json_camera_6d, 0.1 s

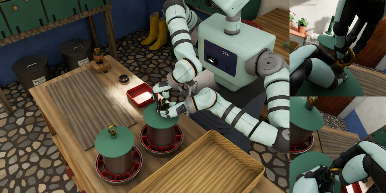R 60 28 1005, 5 74 67, -96 -15 23, 0, tips 9 35 102, 18 40 104, 4 46 107. L 54 50 1041, -75 -4 66, 56 -58 60, 0, tips 15 -32 102, 15 -44 102, 6 -39 52. Base. Camera 936, -5 -74 -67
{"right": {"position": [0.060, 0.028, 1.005], "rotation": [-0.268, 0.658, -0.704, -0.962, -0.146, 0.230], "gripper": 0.000, "thumb": [0.009, 0.035, 0.102], "index": [0.018, 0.040, 0.104], "middle": [0.004, 0.046, 0.107]}, "left": {"position": [0.054, 0.050, 1.041], "rotation": [-0.363, -0.816, -0.450, 0.558, -0.577, 0.596], "gripper": 0.000, "thumb": [0.015, -0.032, 0.102], "index": [0.015, -0.044, 0.102], "middle": [0.006, -0.039, 0.052]}, "base": [0.000, 0.000, 0.000]}

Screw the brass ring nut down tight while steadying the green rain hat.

{"right": {"position": [0.062, 0.028, 1.004], "rotation": [-0.174, 0.670, -0.721, -0.983, -0.076, 0.167], "gripper": 0.000, "thumb": [0.009, 0.033, 0.102], "index": [0.018, 0.040, 0.103], "middle": [0.005, 0.048, 0.107]}, "left": {"position": [0.054, 0.051, 1.042], "rotation": [-0.364, -0.814, -0.453, 0.557, -0.580, 0.594], "gripper": 0.000, "thumb": [0.016, -0.060, 0.086], "index": [0.019, -0.023, 0.090], "middle": [0.006, -0.038, 0.053]}, "base": [0.000, 0.000, 0.000]}
